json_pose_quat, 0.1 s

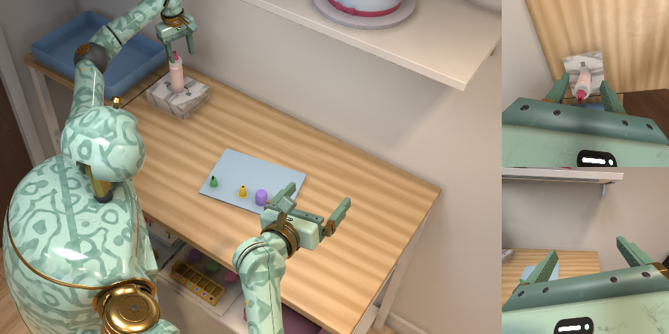R 476 -178 463, 80 59 -11, 59 -76 26, 110. L 410 648 226, 11 -5 -99, -97 -22 -10, 57. Base. Camera 87 -813 1345, 24 63 -74, 94 -33 3
{"right": {"position": [0.476, -0.178, 0.463], "rotation": [0.122, -0.671, -0.324, -0.656], "gripper": 0.110}, "left": {"position": [0.410, 0.648, 0.226], "rotation": [0.016, -0.780, 0.623, -0.058], "gripper": 0.057}, "base": [0.000, 0.000, 0.000]}

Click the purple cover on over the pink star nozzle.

{"left": {"position": [0.418, 0.592, 0.219], "rotation": [0.016, -0.813, 0.575, -0.091]}}
